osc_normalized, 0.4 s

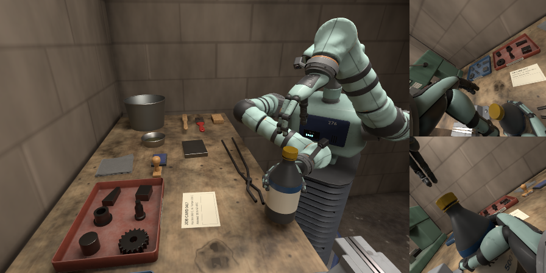R 662 28 123, 90 41 -12, 42 -91 0, 71, tips 11 0 105, 17 85 103, 3 83 106. L 654 20 281, 0 0 -100, -98 20 0, 77, tips 13 6 104, 20 -84 105, 5 -85 105. Camera 1140 152 455, -72 -57 -40, -62 78 -1

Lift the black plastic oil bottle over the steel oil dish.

[0.004, -0.016, -0.062, 0.030, -0.041, 0.014, -0.39, 0.000, 0.000, 0.000, 0.000, 0.000, 0.000, 0.000, 0.000, 0.000, 0.000, 0.000, 0.000, 0.000, 0.000, 0.000, -0.92, 0.000, 0.000, 0.000, 0.000, 0.000, 0.000, 0.000, 0.000, 0.000]
